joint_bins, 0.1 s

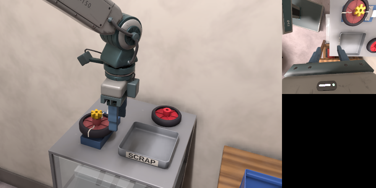R joints 14 4 3 122 -1 55 58, 422 -72 1069, -1 0 -100, 93 37 -1, 52. Torso joints 541. Camera -10 -425 1475, 72 48 -51, 59 -81 7

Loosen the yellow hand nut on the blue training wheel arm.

120 133 129 125 128 127 172 121 128
